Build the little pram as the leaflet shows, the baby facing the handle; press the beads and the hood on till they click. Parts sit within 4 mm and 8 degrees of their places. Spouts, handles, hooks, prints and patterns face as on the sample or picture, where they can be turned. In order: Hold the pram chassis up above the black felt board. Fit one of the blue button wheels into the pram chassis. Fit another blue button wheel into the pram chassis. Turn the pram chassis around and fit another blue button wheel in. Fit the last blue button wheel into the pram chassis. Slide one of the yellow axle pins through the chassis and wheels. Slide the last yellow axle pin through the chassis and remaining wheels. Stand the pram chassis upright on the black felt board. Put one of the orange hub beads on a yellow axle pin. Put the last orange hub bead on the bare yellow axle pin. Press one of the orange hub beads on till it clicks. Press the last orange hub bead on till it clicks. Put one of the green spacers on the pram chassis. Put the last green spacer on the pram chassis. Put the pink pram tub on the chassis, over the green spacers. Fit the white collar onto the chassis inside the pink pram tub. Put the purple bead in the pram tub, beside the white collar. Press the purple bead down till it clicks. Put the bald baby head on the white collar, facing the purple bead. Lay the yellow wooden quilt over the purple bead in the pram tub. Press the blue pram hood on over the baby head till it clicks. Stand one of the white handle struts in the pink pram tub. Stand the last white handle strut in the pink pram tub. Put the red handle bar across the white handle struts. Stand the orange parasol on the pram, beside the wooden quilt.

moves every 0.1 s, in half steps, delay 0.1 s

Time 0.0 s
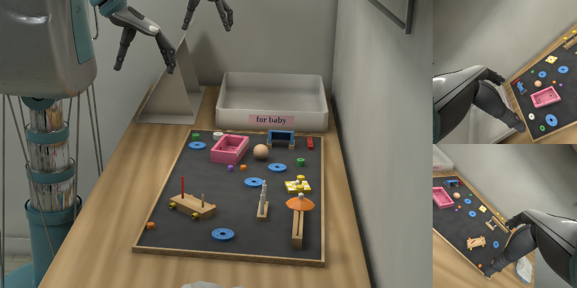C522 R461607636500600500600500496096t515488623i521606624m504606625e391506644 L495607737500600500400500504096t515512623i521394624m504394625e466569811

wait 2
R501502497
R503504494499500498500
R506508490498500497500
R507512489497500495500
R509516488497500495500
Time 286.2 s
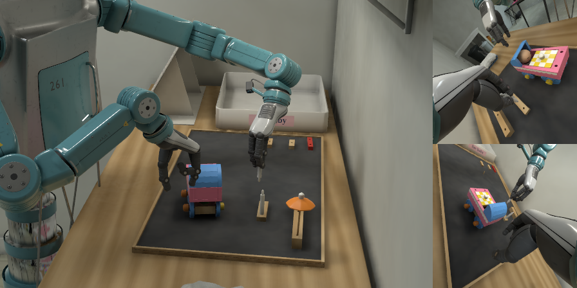C522 R483662604496600499587504548026t515518624i515575626m506544574e411640552 L525662641500600500539500592002t515463624i524447625m507445625e494611717

R519482544496508506500t500504500i500493500 L420452525500502500500
R519482542496508506500t500504500i500493500 L407468530500504500500
R519482542496508506500t500504500i500493500 L399482530
R519484542496508506500t500504500i500493500 L397488530500504502500
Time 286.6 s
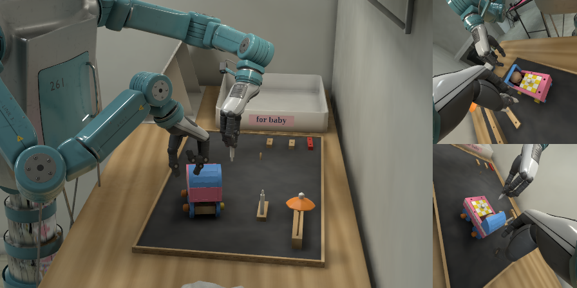C522 R487658614491600496590510543017t515523624i515566626m506544574e421638560 L506654647501600500540499592001t515462624i524447625m507445625e490608733

R519482544496508506500t500504500i501493500e544474527 L404496528
R519482542496508506500t500504500i501493500e544468523 L420514523
R519486540498508504500t500505500i501494499e539476529 L448524515
R517492538498506504500t500505500 L478526506
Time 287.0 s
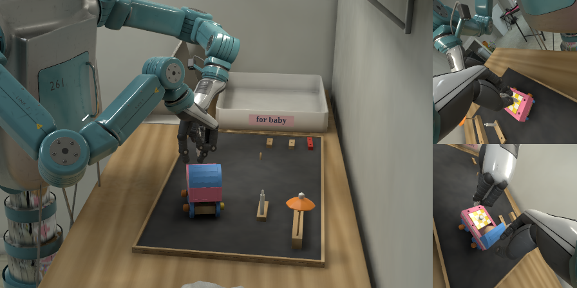C522 R491655623487599495592514537008t515527624i516558626m506544574e430633567 L489656652500600500541500591001t515462624i524447625m507445625e485608742

R515500530498506504500t500505500 L496518502
R510510520498504502500t500505500 L500508500
R504518512t500505500
R502516504t500505500
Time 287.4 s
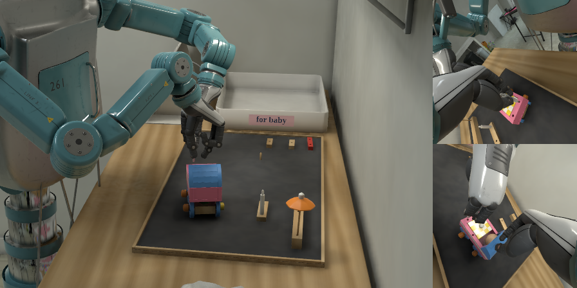C522 R493656627484599493592517534002t516533624i516556625m506544574e433632571 L488659652500600500542500591001t515462624i524447625m507445625e484609742

R500514502500500500500t500506498i500494498m500500499
R500512500t500502500i500500501m500500499
R500510500t500506498i501496498
R500508500t501513495i502489495m500500497
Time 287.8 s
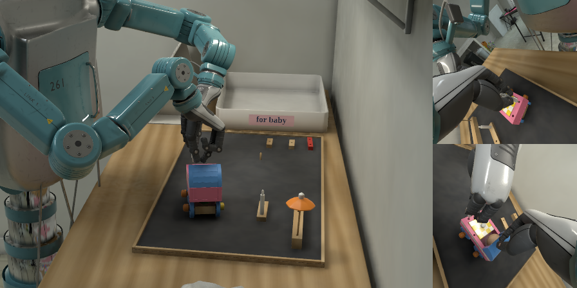C522 R493659628484599493592517534000t516538624i516554625m506544574e433633572 L488659652500600500542500591001t515462624i524447625m507445625e484609742

R500506500t499499501i499503501m500500501
R500504500i499505502
R500504500m500500502
hold
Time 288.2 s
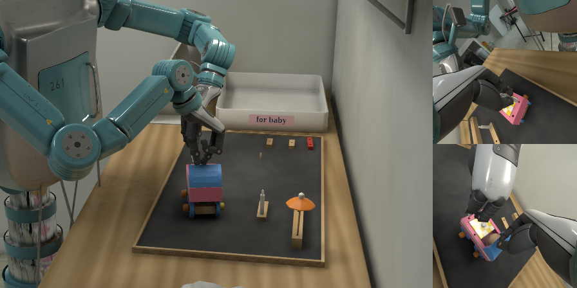C522 R493660628485599494592517534000t515537625i516554625m506544574e432634572 L488659652500600500542500591001t515462624i524447625m507445625e484609742

hold
Ri499503501
Ri499504501
hold
Ri499505502
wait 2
Ri499505501
Ri499506501 L500502500
L500506498498502498500
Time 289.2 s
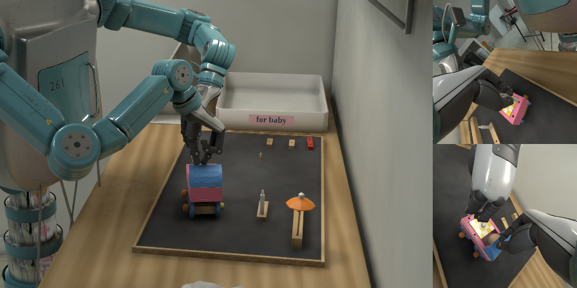C522 R493660628485599494593517534000t515537625i516555625m506544574e432633572 L488659652500600500542500591001t515462624i524447625m507445625e484609742

L500510496
Ri499506501 L500514498500500498500
L500514500
L500510500
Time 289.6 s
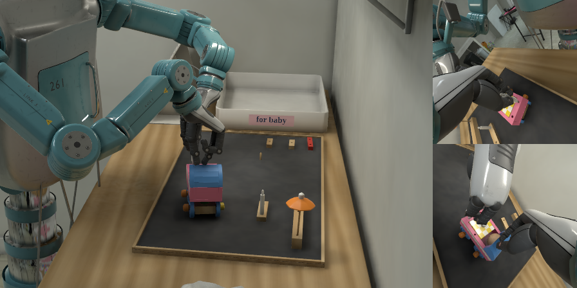C522 R493660628485599494593517534000t515537625i516556625m506544574e432633572 L488661652502600500542500591001t515462624i524447625m507446625e484610742

L500506500
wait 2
Lt500497499i500501500m500502499
Lt500499500i500499500m500500501
Ri499506502 Lt500501500m500499500
Lt500502500i500498500m500498500
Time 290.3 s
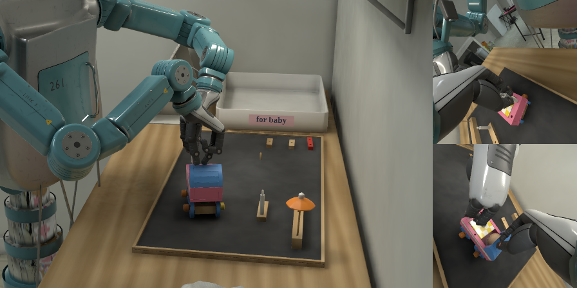C522 R493660628485599494592517534000t515537625i516556625m506544574e432634572 L488662651502600500542500591002t515463624i524447626m507445625e484610741

Lt500502500i500498500m500498499
Lt500503500i500497500m500497500
Lt500505500i500493500m500493500
Lt500504500i500493500m500494500
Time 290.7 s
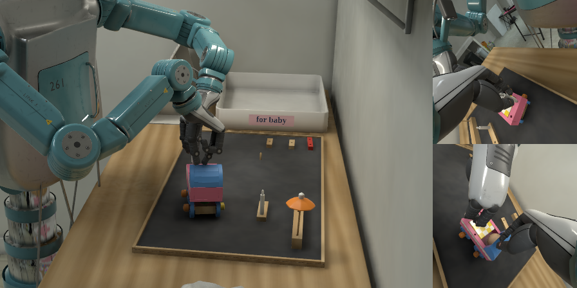C522 R493660628485599494593517534000t515537625i516556626m506544574e432633572 L488662652502600500542500591007t515466624i524444625m507443625e484610742

Lt500502500
hold
L502496500
L502486500
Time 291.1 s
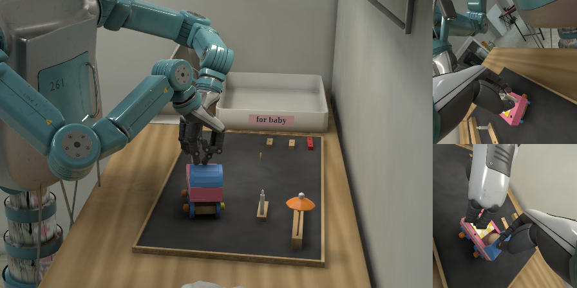C522 R493660628485599494593517534000t515537625i516557626m506544574e432633572 L488662652502600500542500591017t515469624i524437625m507437625e484610741

L500472500
L500458500e506478502
L506454504e506474504
Ri499505501 L512460508
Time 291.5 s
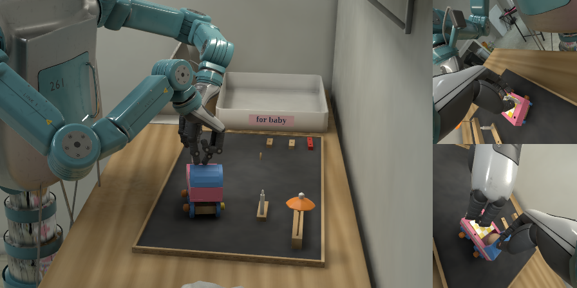C522 R493660628485599494593516534000t515537625i516557626m506544574e432633572 L488655652502600500542500591017t515469624i524437625m507437625e485606742

L516474512
L518490512
L514498510
hold
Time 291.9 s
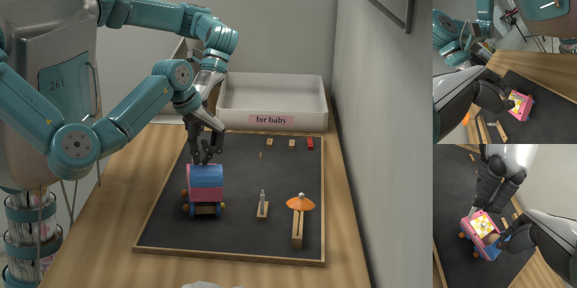C522 R493660628485599494593516534000t515537625i516557626m506544574e432633572 L491650654501600499542500591017t515469624i524437625m507437625e485605743

hold
hold
L504506502
L508512504
L506512502
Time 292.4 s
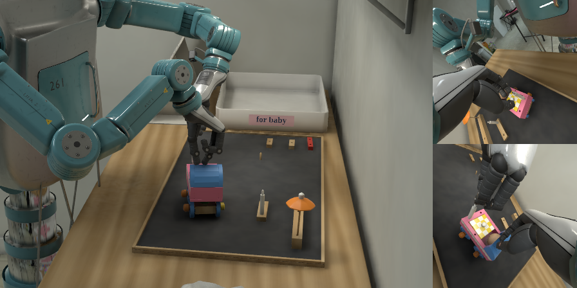C522 R493660628485599494593516534000t515537625i516557626m506544574e432633572 L492651655502600500542500591017t515469624i524437625m507437625e485605743

L502510500
L500508500
L500508500
L502508500
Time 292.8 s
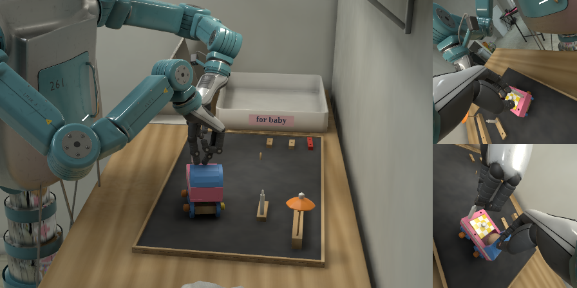C522 R493660628485599494593516534000t515537625i516557626m506544574e432633572 L493653655501600500542500591017t515469624i524437625m507437625e484606743

Ri499504501 L502508500
L502508500
L502510500
R500508498 L502512500
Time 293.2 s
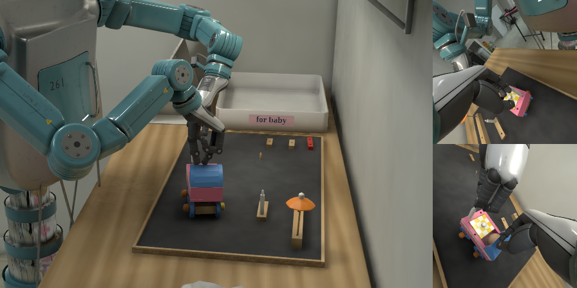C522 R493660628485599494593516534000t515537625i516556626m506544574e432633572 L493655655502600500542500591017t515469624i524437625m507437625e484606743

L500514500
L500510498
L500506500
hold
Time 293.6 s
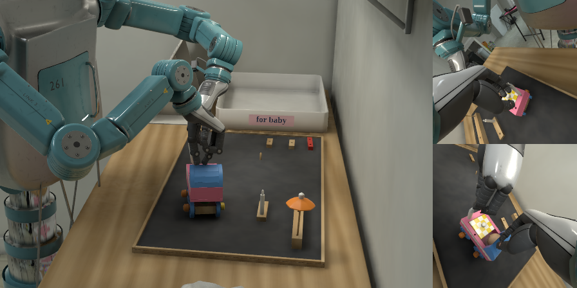C522 R493660628485599494593516534000t515537625i516556625m506544574e432633572 L493657654501600500542500591017t515469624i524437625m507437625e484607743

Ri499505501
L502496500
Ri499506501 L502490502
L502482504
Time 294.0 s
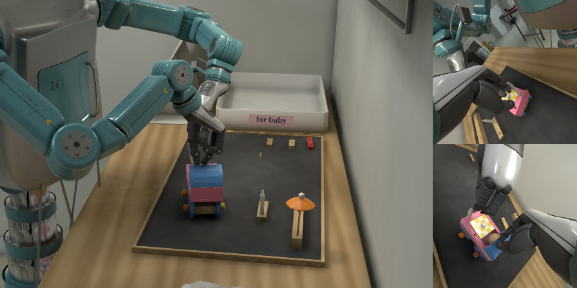C522 R493660628485599494593516534000t515537625i516556625m506544574e432633572 L493657655501600500542500591017t515469624i524437625m507437625e484607743

L502478504
L502480500
R498504500 L502484500
L500490500
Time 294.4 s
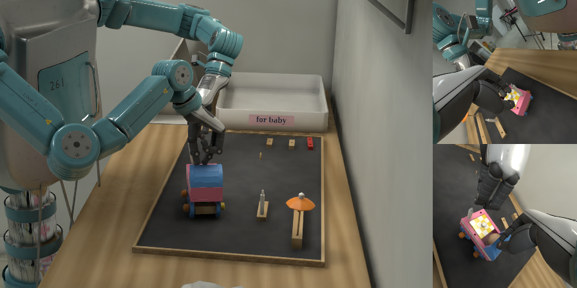C522 R493660628485599494593516534000t515537625i516556625m506544574e432633572 L493652655502600500542500591017t515469624i524437625m507437625e484605744

R500504500
hold
hold
L492500494
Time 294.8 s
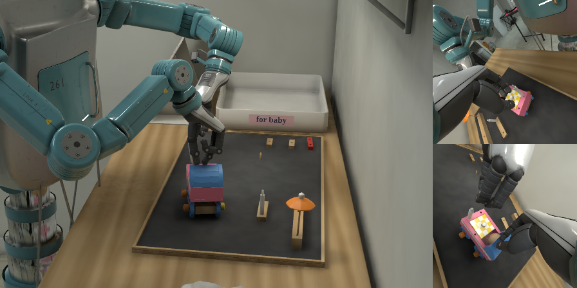C522 R493660628485599494593517534000t515537625i516557625m506544574e432633572 L493651655502600500542500591017t515469624i524437625m507437625e484605744

L484500488
L480502486
Ri499504502 L482502488
L488504494
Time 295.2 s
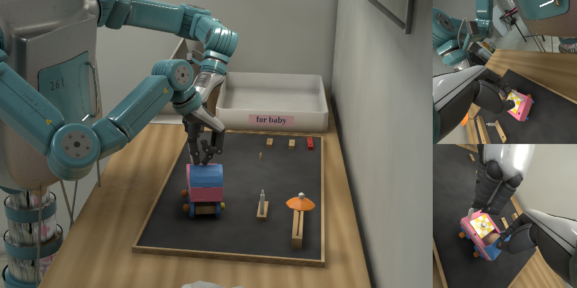C522 R493660628485599494593517534000t515537625i516557625m506544574e432633572 L489651653502600500542500591017t515469624i524437625m507437625e485606743

L496506498
L500508500
L502508500
L502506500
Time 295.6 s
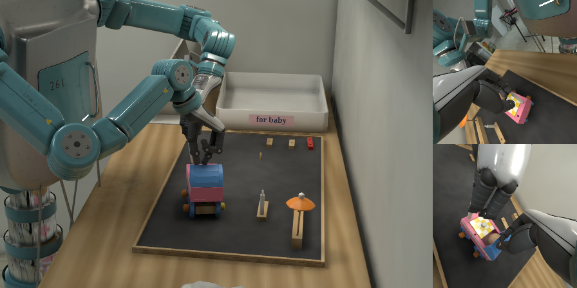C522 R493660628485599494593516534000t515537625i516556626m506544574e432633572 L489653653502600500542500591017t515469624i524437625m507437625e485606742

L504504502
L506502502
L508502504
Ri499505500 L510504504
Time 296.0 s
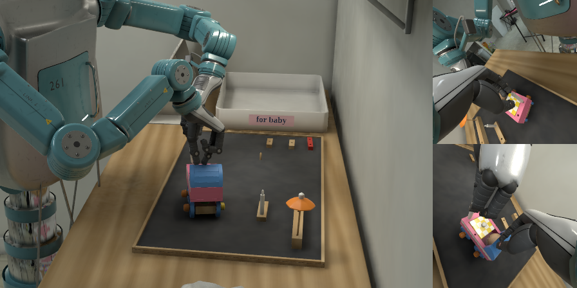C522 R493660628485599494593516534000t515537625i516556626m506544574e432633572 L489653653501600499542500591017t515469624i524438625m507437625e485606743

L510504504
L510504504
L510504504
L508504504
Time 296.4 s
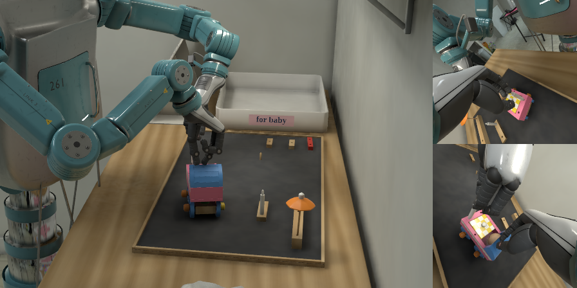C522 R493660628485599494592517534000t515537625i516556625m506544574e432633572 L491653653501600499542500591017t515469624i524438625m507437625e485606743

Li500498501
L502506502
Ri499505502 L502508502
L502512502
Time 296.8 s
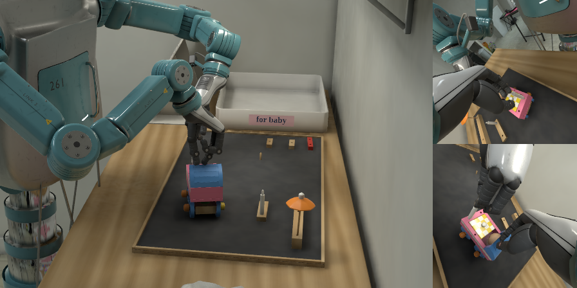C522 R493660628485599494592517534000t515537625i516556625m506544574e432633572 L492653654501600499542500591017t515469624i523439625m507437625e484606743

L502516502
R502508498 L502520502i501496501
L500522502
R500510498 L500522502i501495501
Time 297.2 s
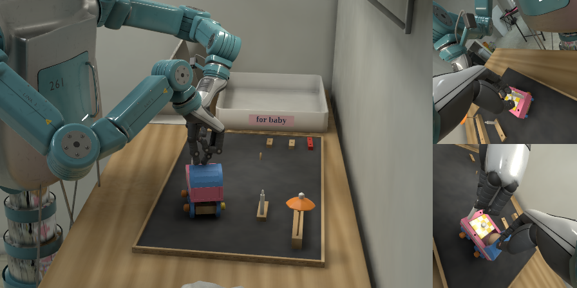C522 R493660628485599494593516534000t515537625i516555625m506544574e432633572 L492655654501600499542500591016t515469624i523440625m507437625e484607743

L500520500i501494501
L502518502i501493502
Ri499507502 L502516502i501494502
hold
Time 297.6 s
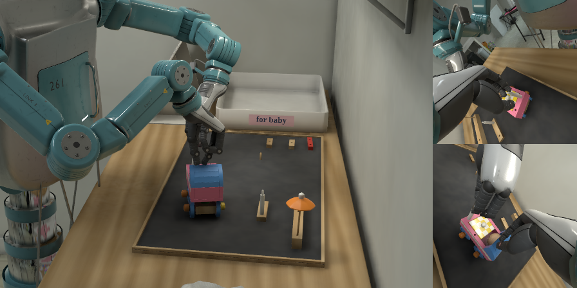C522 R493660628485599494593516534000t515537625i516555625m506544574e432634572 L492658654501600499542500591019t515469624i524433626m507437625e484608743

Li500502500
Ri499507501 L502496500i499504499
Ri499507501 L502488502i499504499
L502478504i499503499
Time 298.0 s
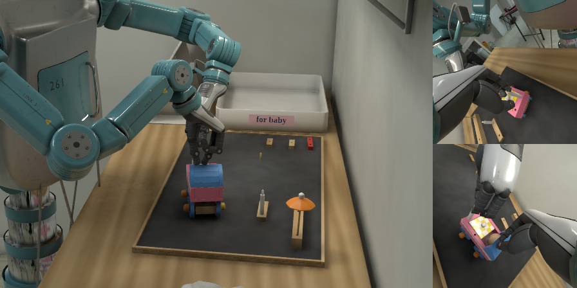C522 R493660628485599494593516534000t515537625i516556625m506544574e432634572 L492657654501600500542500591018t515469624i524435626m507437625e484608743

L504472504i500503499
R500506498i499507502 L504474502
R500504498 L502482502
L500490500i500499500
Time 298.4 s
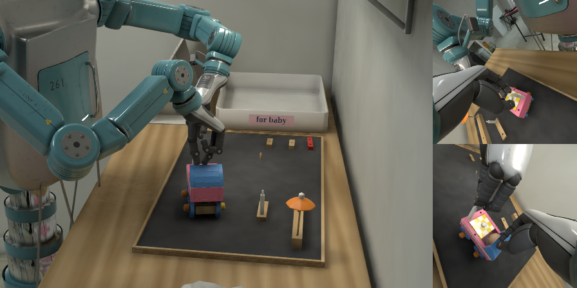C522 R493660628485599494593516534000t515537625i516557626m506544574e432633572 L492652655502600500542500591017t515469624i524438625m507437625e484606743

Li500499500
Ri499506501
R500506500
R500502500i499505501 L502498500
R500486500 L502486500
R500466500 L500476500e504484502
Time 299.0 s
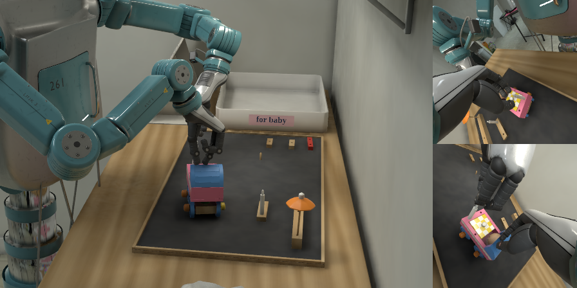C522 R493659627484599493592517534000t515537625i516559626m506544574e433633572 L492650654501600500542500591018t515469624i524437625m507437625e485605743

R500450500i500498500e522470494 L500482500
R500448500i501495499e526460486 L500492500
R500466500e518472490
Re506490496 L500500500
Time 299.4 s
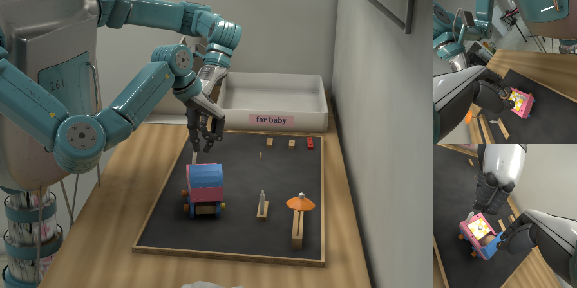C522 R493649627485599493593517534000t515537625i516558626m506544574e437627570 L492647654501600500542500591018t515469624i524437625m507437625e485604743

hold
hold
R496508486502498500500e492498478 L512506492500498500500t500501500i500499500m500499500
R488516472502496498500e481498454 L526514482500494500500
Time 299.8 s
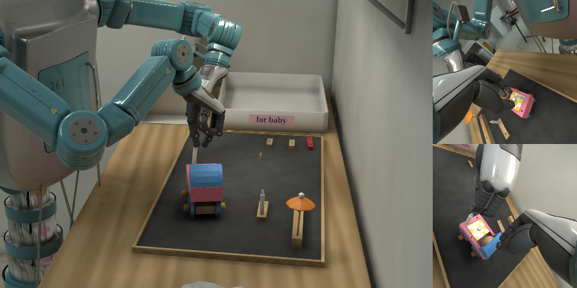C522 R493649628485599493592517534000t515537625i516557626m506544574e437626570 L492647654502600500542500591018t515469624i524437625m507437625e485604743

R479526450504492494500e461510437 L543522463500490500500
R471536435506488492500e437532433 L557528451500486500500t500501500
R467542423506486490500e421540431 L567532445500484500500
R467544421506484488500 L569534445500482500500
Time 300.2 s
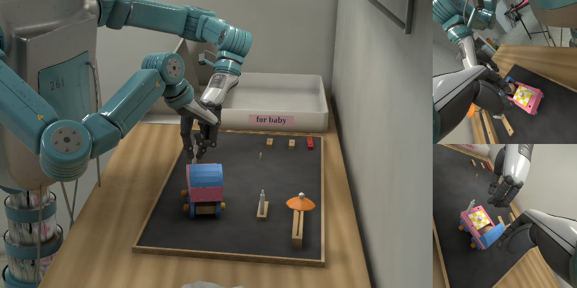C522 R488655616490599496590511541000t515537625i516557626m506544574e424631555 L503652646501600500534500594020t515471624i524436625m507436625e490607733

R467542423506484490500 L571534445498482500500
R467540429506486492500 L571534445498482498500
R475530444504490492500 L571534443500482498500
R485520464502494494500 L569534445500484498500
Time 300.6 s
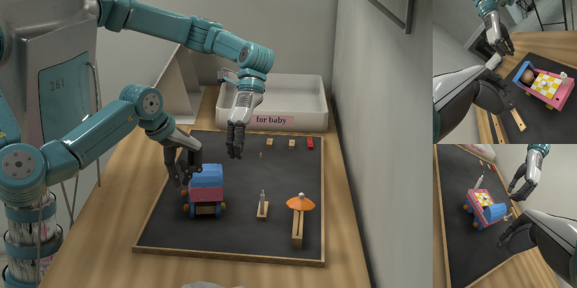C522 R481664600498600499586502551000t515537625i516557626m506544574e407634542 L518660634501600499522500598020t515471624i524436625m507436625e493611718

R494510482 L555542457500488500500
L537546471500490498500
L518538486
L506526496
